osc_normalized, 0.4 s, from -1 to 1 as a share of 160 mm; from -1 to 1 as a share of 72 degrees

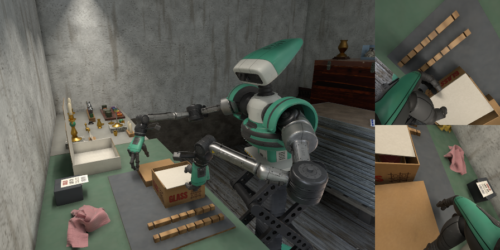R 611 -211 83, -15 -19 -97, 59 77 -25, 96, tips 15 -10 124, 24 103 125, 6 103 125, -10 40 66, -21 40 59. L 433 123 145, 19 -87 -46, 9 -45 89, 36, tips 15 -22 125, 24 -72 125, 6 -73 125, -10 -40 66, -21 -39 60. Base. Camera 610 1021 651, -19 -94 -29, -98 20 -2

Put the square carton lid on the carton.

[0.000, 0.000, 0.000, 0.000, 0.000, 0.000, -0.99, 0.000, 0.000, 0.000, 0.000, 0.000, 0.000, 0.000, 0.000, 0.000, 0.000, 0.000, 0.000, 0.000, 0.000, 0.000, 0.027, -0.112, 0.003, 0.009, 0.003, 0.002, 0.26, 0.000, 0.000, 0.000, 0.000, 0.000, 0.000, 0.000, 0.000, 0.000, 0.000, 0.000, 0.000, 0.000, 0.000, 0.000, 0.000, 0.000, 0.000]
